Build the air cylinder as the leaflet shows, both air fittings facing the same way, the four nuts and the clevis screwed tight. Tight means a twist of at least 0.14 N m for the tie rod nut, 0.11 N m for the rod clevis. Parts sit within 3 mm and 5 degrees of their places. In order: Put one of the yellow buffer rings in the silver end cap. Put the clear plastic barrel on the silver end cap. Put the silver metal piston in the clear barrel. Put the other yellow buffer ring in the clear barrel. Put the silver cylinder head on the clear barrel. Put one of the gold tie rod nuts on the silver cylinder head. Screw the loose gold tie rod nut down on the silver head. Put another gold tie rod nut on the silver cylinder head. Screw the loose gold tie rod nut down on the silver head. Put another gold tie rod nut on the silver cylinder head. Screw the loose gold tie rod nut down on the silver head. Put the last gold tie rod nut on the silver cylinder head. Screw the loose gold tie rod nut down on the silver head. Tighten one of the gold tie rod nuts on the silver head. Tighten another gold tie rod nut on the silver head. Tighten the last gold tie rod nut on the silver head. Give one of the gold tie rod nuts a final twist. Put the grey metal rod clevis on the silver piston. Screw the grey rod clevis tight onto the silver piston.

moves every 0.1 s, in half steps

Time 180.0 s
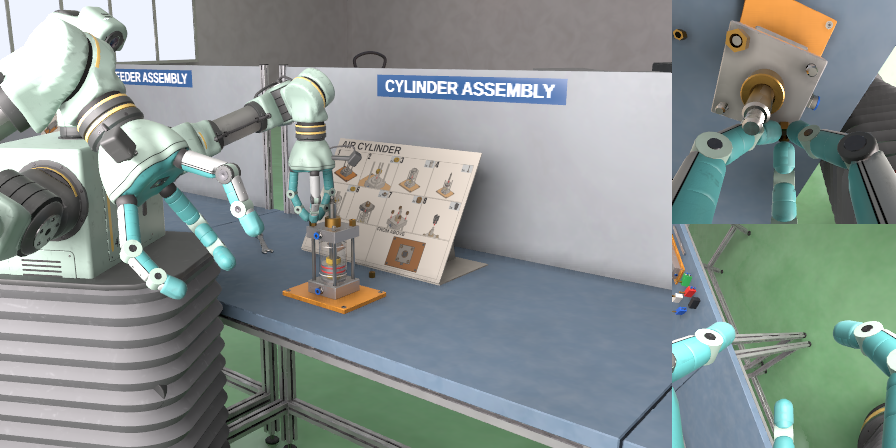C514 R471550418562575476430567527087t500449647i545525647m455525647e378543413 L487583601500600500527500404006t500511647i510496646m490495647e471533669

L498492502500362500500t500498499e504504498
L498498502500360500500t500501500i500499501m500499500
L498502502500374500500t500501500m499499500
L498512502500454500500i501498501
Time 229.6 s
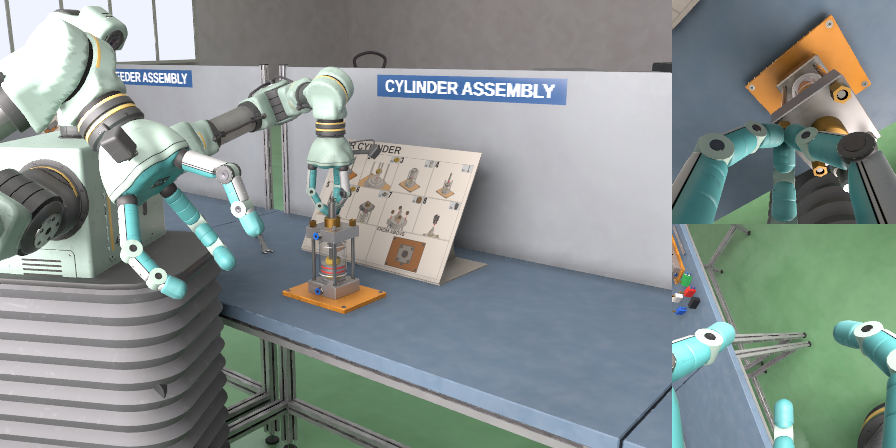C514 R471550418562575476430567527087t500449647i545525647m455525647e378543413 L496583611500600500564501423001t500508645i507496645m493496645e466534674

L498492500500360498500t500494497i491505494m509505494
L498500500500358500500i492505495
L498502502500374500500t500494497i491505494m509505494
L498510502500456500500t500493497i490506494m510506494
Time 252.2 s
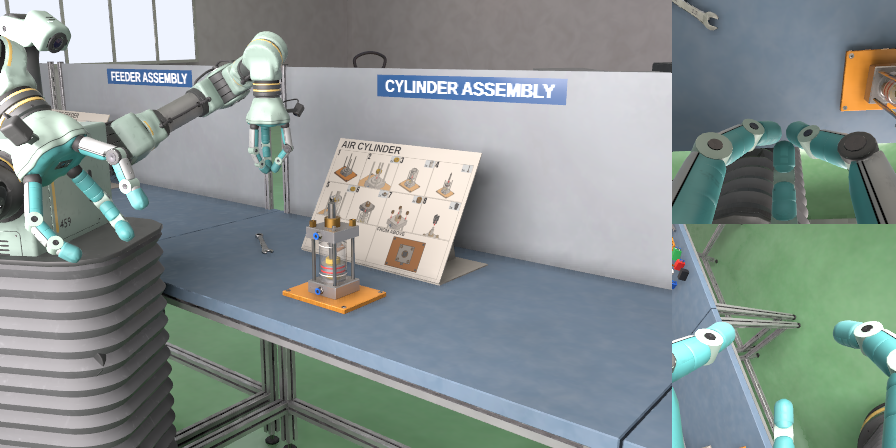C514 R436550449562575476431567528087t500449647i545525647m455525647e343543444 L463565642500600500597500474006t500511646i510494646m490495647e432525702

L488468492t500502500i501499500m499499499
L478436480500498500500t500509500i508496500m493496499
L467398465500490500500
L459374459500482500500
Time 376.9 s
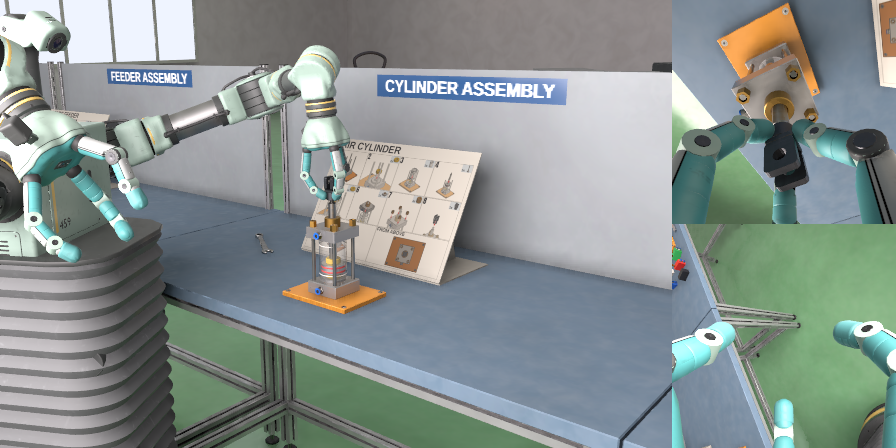C514 R436550449562575476431567527087t500449647i545525647m455525647e343543444 L497572602511599496567496574016t500516646i515491645m486493646e456529664

L500502504498638500500t501484492i483512490m517510491
L500502502498638500500
L500502504500640500500
L500502502500640500500
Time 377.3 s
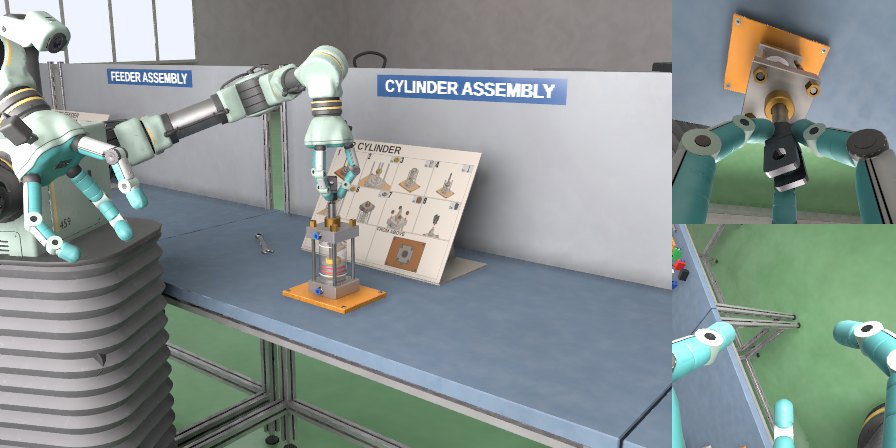C514 R436550449562575476431567527087t500449647i545525647m455525647e343543444 L497572602505599489599496510017t500516646i515491645m486492646e455528665

L500502502500640500500
L500502502500638500500
L498502502500640500500
L498502502500640500500
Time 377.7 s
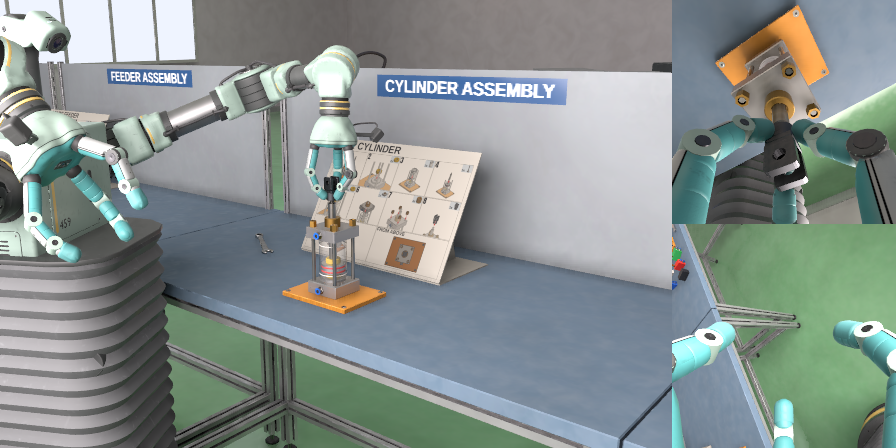C514 R436550449562575476431567528087t500449647i545525647m455525647e343543444 L497573601495599490573497432017t500516646i515491645m486492646e455525661

L498504502500640500500
L498502502498640500500
L498502502500638500500
L498502502500638500500
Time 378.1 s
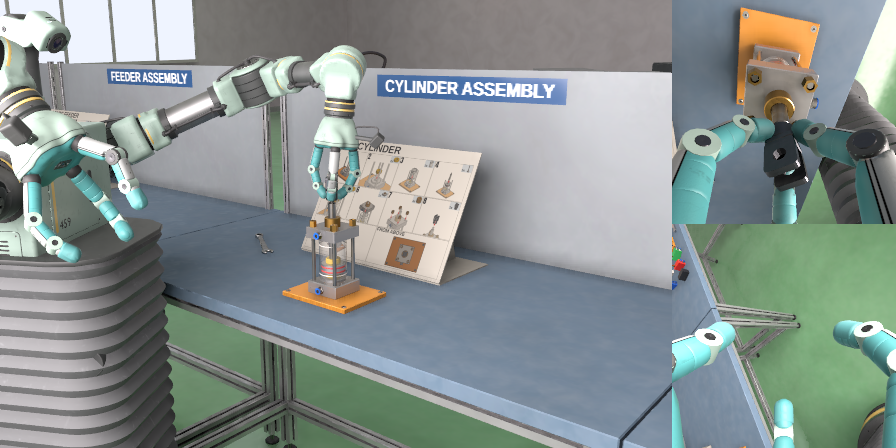C514 R436550449562575476431567528087t500449647i545525647m455525647e343543444 L497573602489599497497496400017t500516646i515491645m486492646e455521655

L498502502500640500500
L498502502500640500500
L498502502500640500500
L496502502500640500500
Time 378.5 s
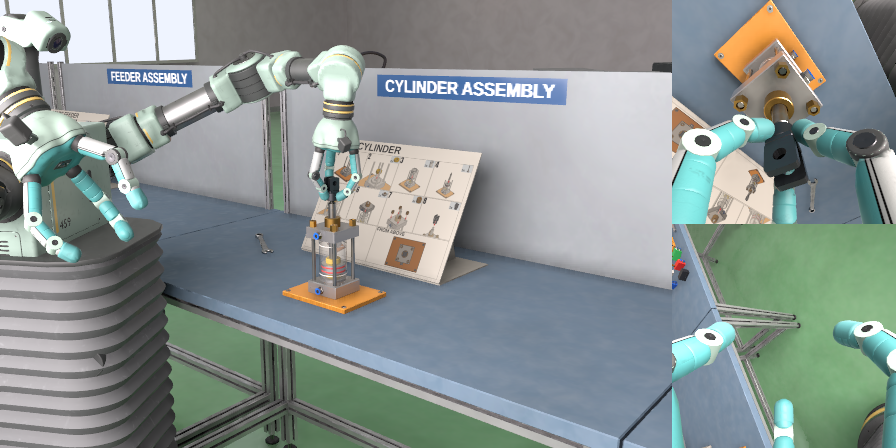C514 R436550449562575476431567528087t500449647i545525647m455525647e343543444 L497573602490599506423496436017t500516646i515491645m486492646e454518650

L496502502500632500500
L498502504500592500500
L498502504500548500500
hold
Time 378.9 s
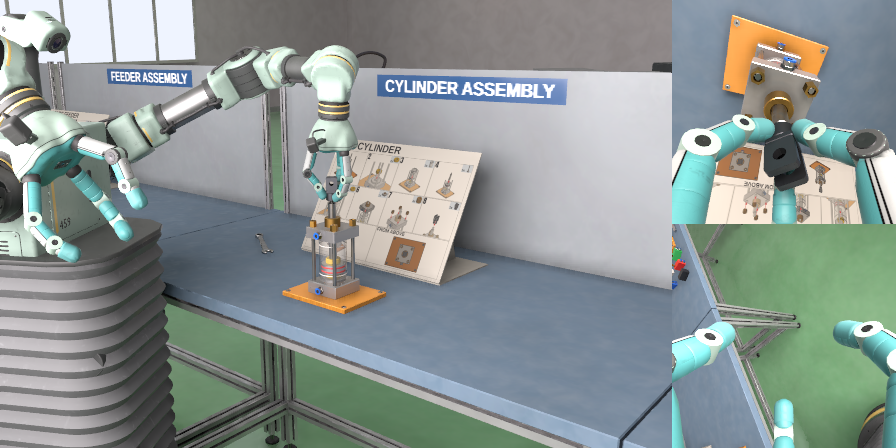C514 R436550449562575476431567527087t500449647i545525647m455525647e343543444 L496573602495599510400496492017t500516646i515491645m486492646e453516650

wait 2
Lt501488494i487509493m513508493
Lt500496498i495503498m505503498
L498500504t500501500i501500500m499500500
Lt500502500i502499500m498499500
L498498504t500503500i502499500m497498500
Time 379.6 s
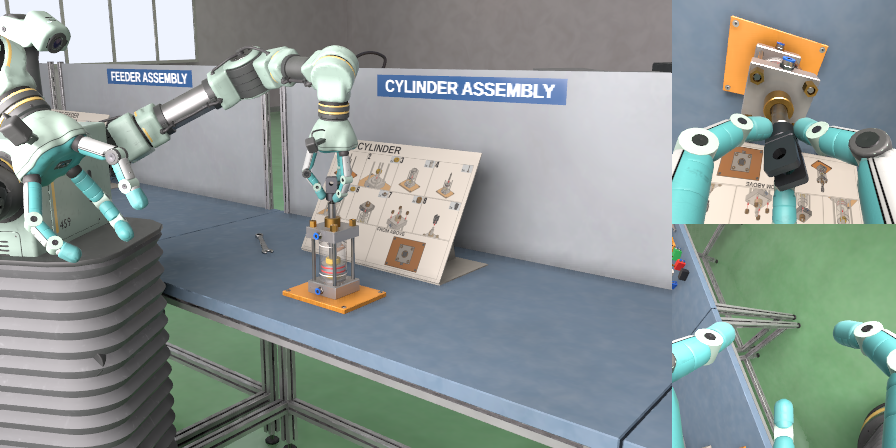C514 R436550449562575476431567527087t500449647i545525647m455525647e343543444 L496573602495599510400496493021t500518646i517490646m484491647e453516650

L498498502500492498500t500504500i503498500m497498500
L498496502502452494500t500509500i509495500m492495500e506510498
L498496502502406488500i508495501
L498498504502374486500t500506500i504497501
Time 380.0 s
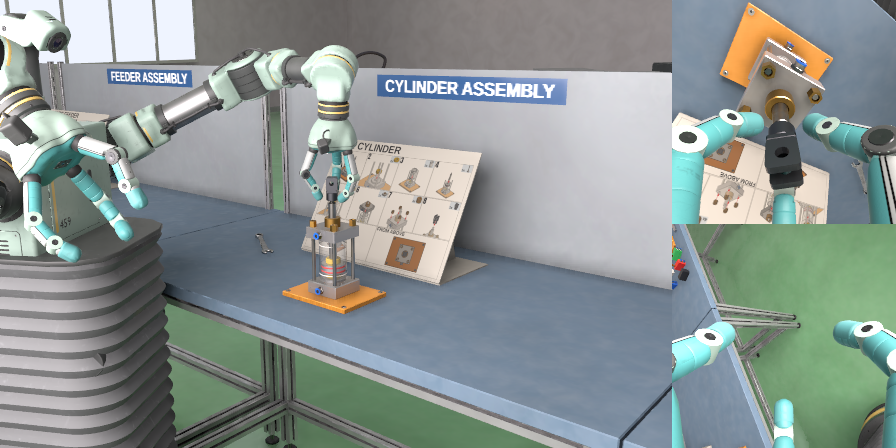C514 R436550449562575476431567528087t500449647i545525647m455525647e343543444 L496573602496599510405499468036t500526646i523487646m478488647e454517650

L498498504502362486500
L498498504502360486500
L498498502502360486500
L498498502502360486500
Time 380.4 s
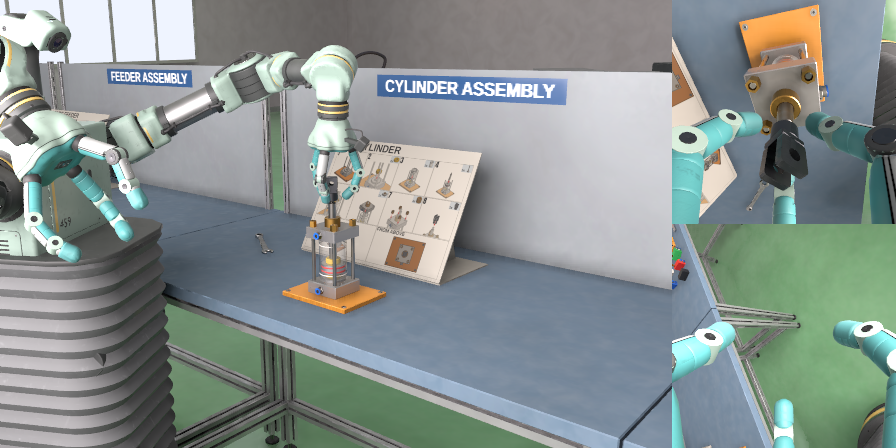C514 R436550449562575476431567527087t500449647i545525647m455525647e343543444 L497573602497600509462507408040t500528646i524486647m476486647e454518652

L498498502502360488500
L498498504500358488500
L498498504500358488500e508522506
L498498504500358490500
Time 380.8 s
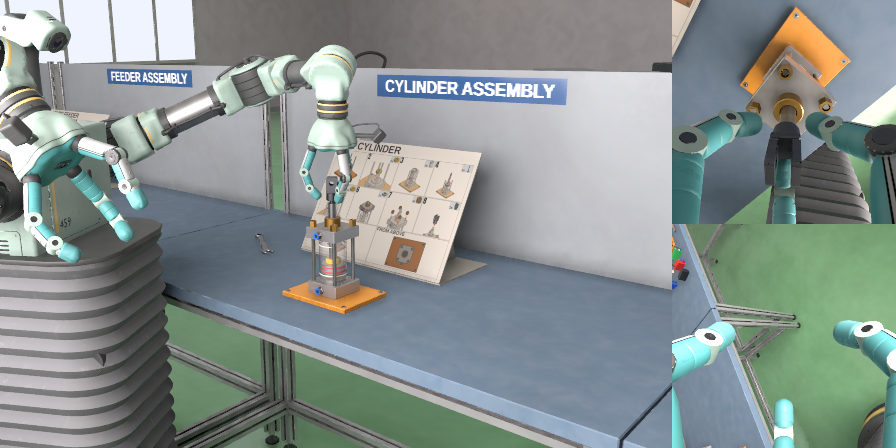C514 R436550449562575476431567528087t500449647i545525647m455525647e343543444 L497573602498600507555507417040t500528646i524486647m476486647e455521654

L496498502500360490500
L498498502500360490500
L498498502500360492500
L498498504500358492500
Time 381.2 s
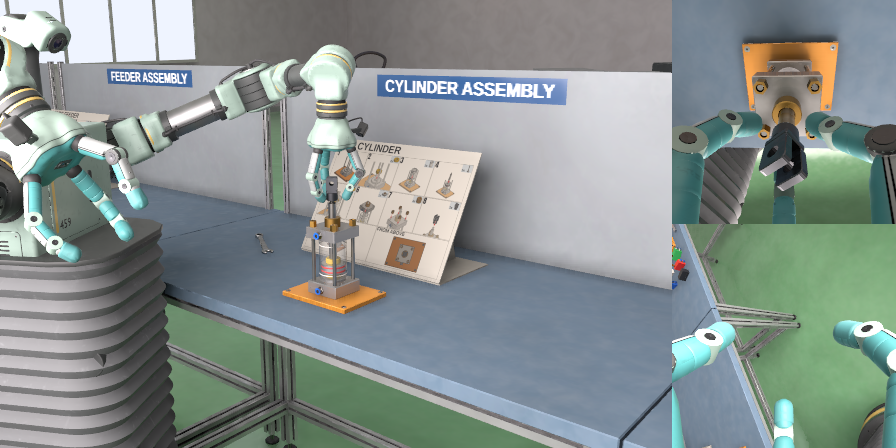C514 R436550449562575476431567528087t500449647i545525647m455525647e343543444 L497573602498600505599502488040t500528646i524486647m476486647e456524655

L496498502500358494500
L498498502500358494500e510526500
L498498502500360494500
L498498504500360494500
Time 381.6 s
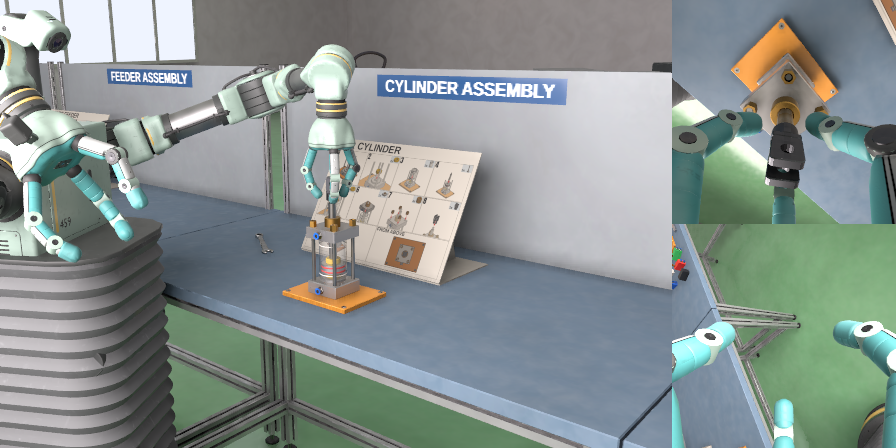C514 R436550449562575476431567527087t500449647i545525647m455525647e343543444 L497573602499600503573499568040t500528646i524486647m476486647e457528656

L498498504500358494500
L498498504498358494500
L498498502498358496500
L498498502498360496500
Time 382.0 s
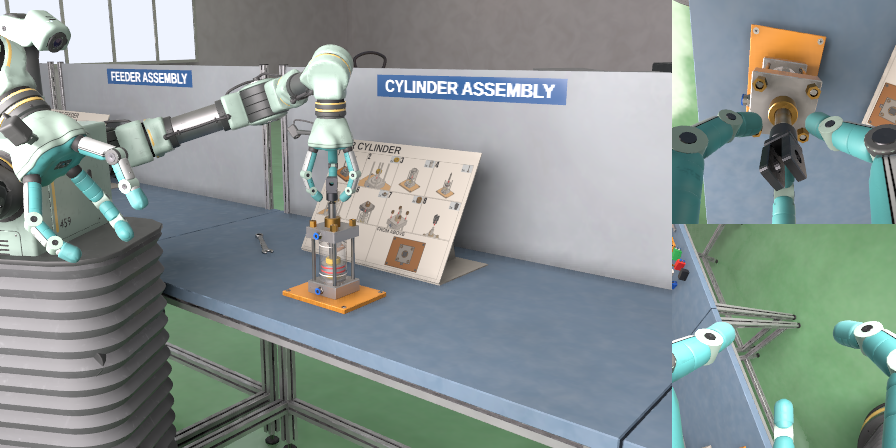C514 R436550449562575476431567527087t500449647i545525647m455525647e343543444 L497573602499600502495498600040t500528646i524486647m476486647e459532657

L498498502498358498500e510532492
L498498502498358498500
L498498502496366498500
L498498504498408498500
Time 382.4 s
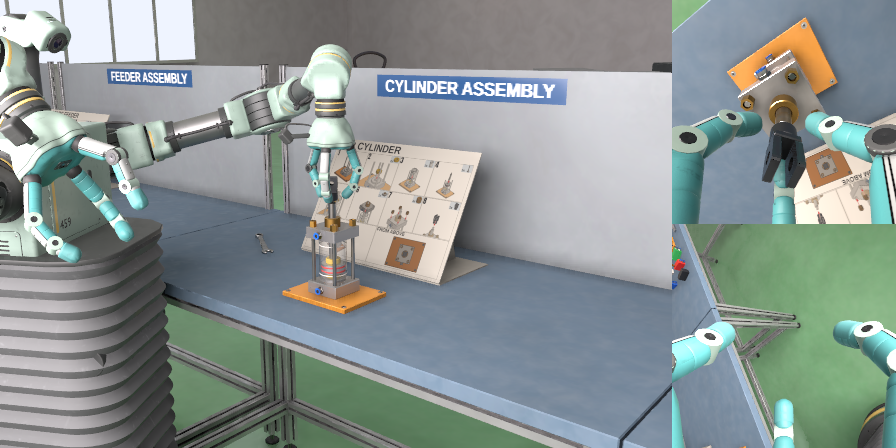C514 R436550449562575476431567528087t500449647i545525647m455525647e343543444 L497573602500600500422500563040t500528646i524486647m476486647e460537657

hold
L498498504500486500500
hold
hold
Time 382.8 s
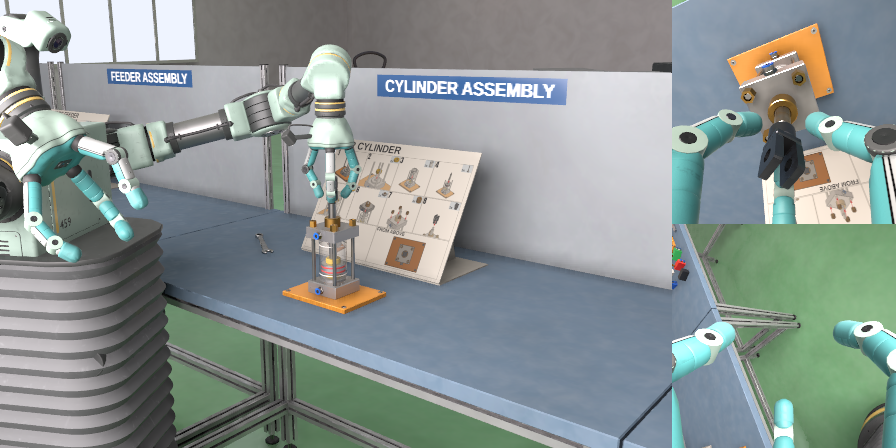C514 R436550449562575476431567527087t500449647i545525647m455525647e343543444 L497573602500600500415500553040t500528646i524486647m476486647e460538657

Lt500497500i497502500m504502500
Lt500496500i496503500
Lt500496500i496503500m504502500
Lt500496500i496503500m504503500
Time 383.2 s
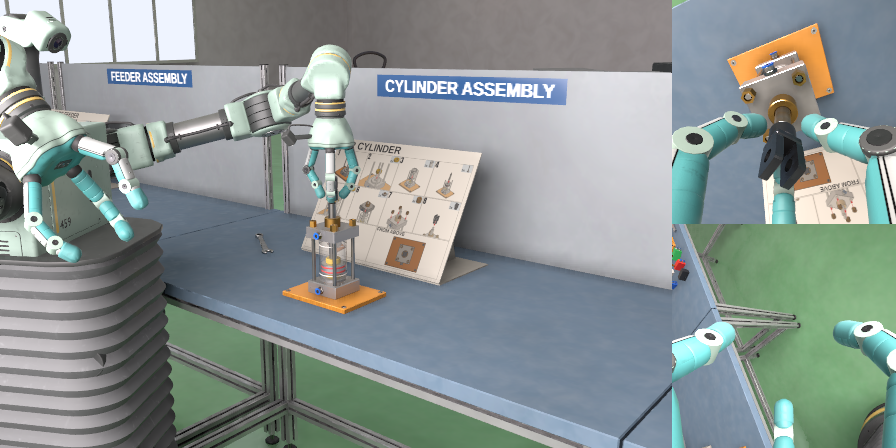C514 R436550449562575476431567528087t500449647i545525647m455525647e343543444 L497573602500600500415500553032t500524646i521488647m479488647e460538657

Lt500496500i496502500m504503500
Lt500496500i496502500m504503500
Lt500496500i496502500m505502500
Lt500496500i496503500m505502500
